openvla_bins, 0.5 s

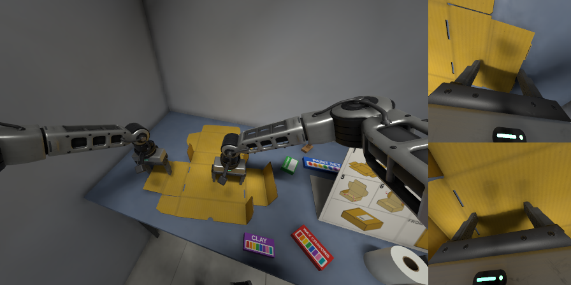R 55 157 593, 0 71 70, -99 -9 9, 100. L -232 122 605, 8 72 69, -99 -2 14, 82. Base. Head -4 45. Camera 543, 0 -71 -70

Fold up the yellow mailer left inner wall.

128 128 128 128 128 128 231 155 107 102 126 134 121 167 128 128 128 128 128
